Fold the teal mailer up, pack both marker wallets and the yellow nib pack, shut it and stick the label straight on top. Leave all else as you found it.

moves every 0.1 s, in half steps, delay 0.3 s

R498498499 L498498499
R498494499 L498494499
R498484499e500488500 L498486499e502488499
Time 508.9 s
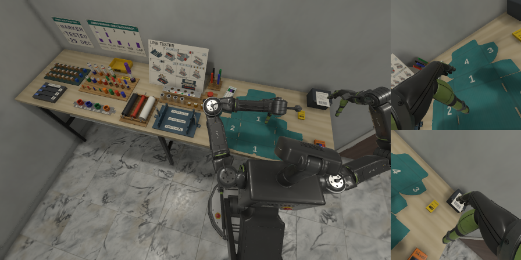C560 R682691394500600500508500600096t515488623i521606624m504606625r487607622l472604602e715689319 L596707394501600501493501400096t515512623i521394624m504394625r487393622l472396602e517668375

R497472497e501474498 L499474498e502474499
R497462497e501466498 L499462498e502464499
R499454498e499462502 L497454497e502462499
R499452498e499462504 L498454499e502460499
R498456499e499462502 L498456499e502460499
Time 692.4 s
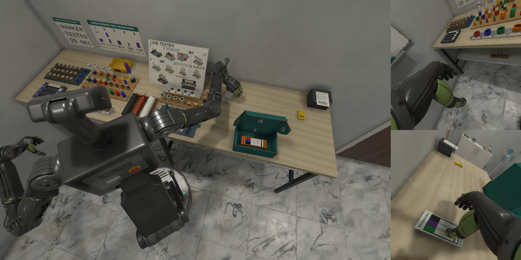C560 R560730456513599510586494450070t515504624i521589625m504589625r488590622l473591608e517691388 L288712346508599512552506415066t515494625i521412625m504412625r487412621l473410609e316704258

hold
hold
hold
R490518501499498502500
R485538505
R487546504499498502500
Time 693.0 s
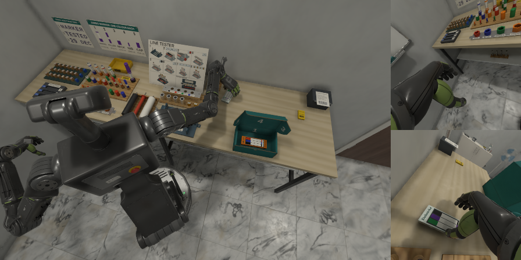C560 R557730457512599510586494450070t515504624i521589625m504589625r488590622l473591608e513693391 L288712346508599512552506415066t515494625i521412625m504412625r487412621l473410609e316704257

R494542502
R498534499
R499524498
R499512498
hold
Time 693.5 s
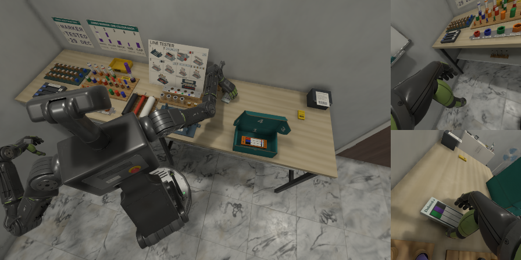C560 R554739458510599508587495451070t515504624i521589625m504589625r488590622l473591608e510696391 L288712346508599512552506415066t515494625i521412625m504412625r487412621l473410609e316704257

hold
Rt500508500i500494500m500494500r500495500l500494501
Rt500514500i500487500m500488500r500488500l500487501
Rt500513500i500488500m500488500l500488500
Rt500501500i500498500m500496500r500494500l500496499
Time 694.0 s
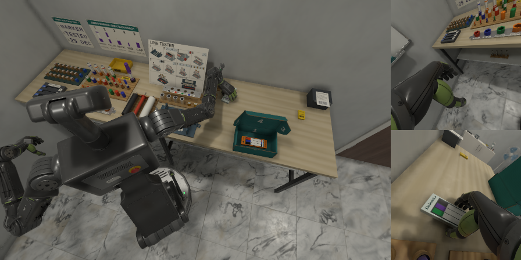C560 R554743458510599509587495451070t515504624i521589625m504589625r488590622l473591609e509697391 L288712346508599512552506415066t515494625i521412625m504412625r487412621l473410609e316704257

Rt500504500m500503500r500499500
Rt501510500i500498500m500503500
Rt501513499i500496500m500500499
Rt500511499i500495500
Rt500512498i500490499m500495499r500498499l500497500
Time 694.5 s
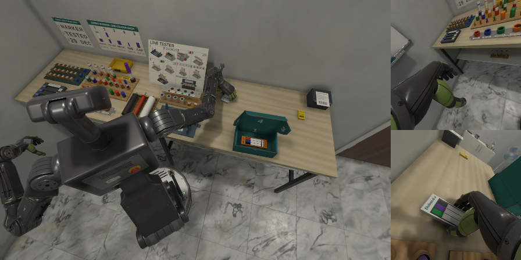C560 R554743458510599509587495451054t515512624i521581625m504582626r488580622l473580609e509697391 L288712346508599512552506415066t515494625i521412625m504412625r487412621l473410609e316704257

hold
Rt499512498
hold
Ri500492499
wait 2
R502472493500496500500
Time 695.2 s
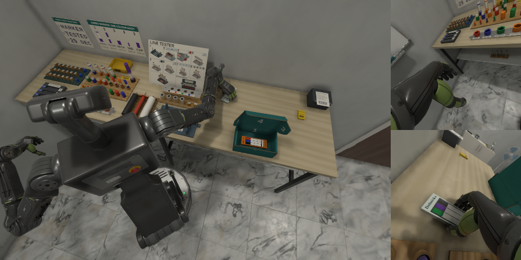C560 R554743458510599509587495451051t515514624i521580625m504580625r487580621l473578609e509697391 L288712346508599512552506415066t515494625i521412625m504412625r487412621l473410609e316704257

R506448486500490500500
R513442467500480500500
R518448449500468500500
R518452442500462500500
R515456441500460500500
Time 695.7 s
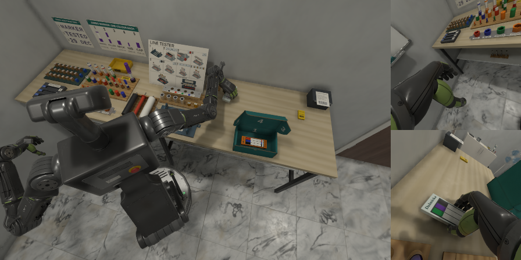C560 R555736456510599509590495456051t515514624i521580625m504580625r487580621l473578609e512696388 L288712346508599512552506415066t515494625i521412625m504412625r487412621l473410609e316704257

R510460445500460500500
R505464448500462500500e522506422
R499470448498462501500e516506424
R493476450498462499500e507510427
R485480452499462498500e499510429
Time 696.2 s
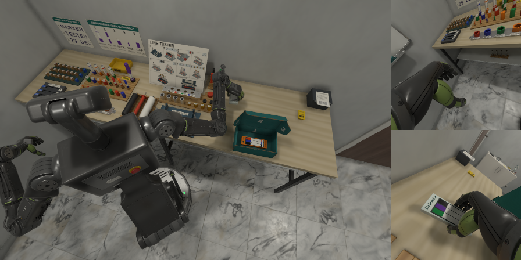C560 R560725440505599513599496491051t515514624i521580625m504580625r487580621l473578609e523699366 L288712346508599512552506415066t515494625i521412625m504412625r487412621l473410609e316704257

R480482454500462500500e495510430
R476486457500462500500e492510433
R471490459500462500500e490508434
R466494458500462500500
R462498457500462500500
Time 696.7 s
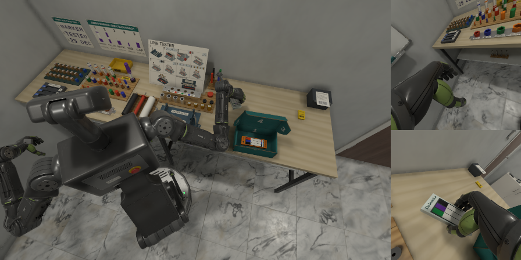C560 R557719427500599513596496527051t515514624i521580625m504580625r487580621l473578609e525701345 L288712346508599512552506415066t515494625i521412625m504412625r487412621l473410609e316704258

R458500459500462500500
R455500457501462502500
R452502454499462502500
R449506451498462501500
R451506448500460500500
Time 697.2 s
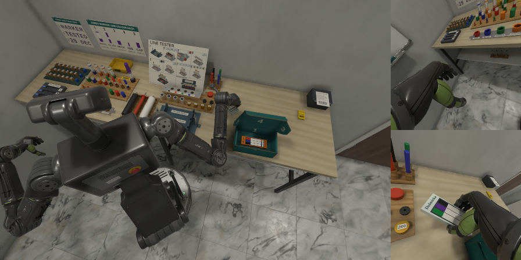C560 R546719415495599513580496560051t515514624i521580625m504580625r487580621l473578609e521703327 L288712346508599512552506415066t515494625i521412625m504412625r487412621l473410609e316704258

R453504443500460500500e456500432
R453506437500462500500e446508439
R454508431500462500500e442498434
R460504424498462501500e439496437
R465500419498464501500e430504450
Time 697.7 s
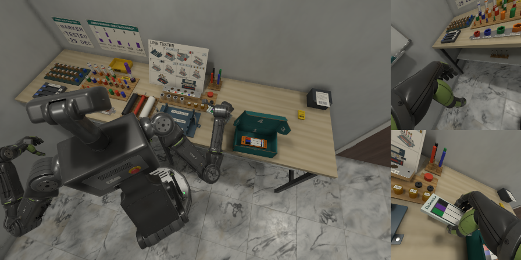C560 R533720399490599511552496585051t515514624i521580625m504580625r487580621l473578609e511703308 L288712346508599512552506415066t515494625i521412625m504412625r487412621l473410609e316704258

R472498410499474502500e417520463
R482496401499486502500e409530478
R504490396e425530494
R528484401e459526509
R559480421498500501500e508522527
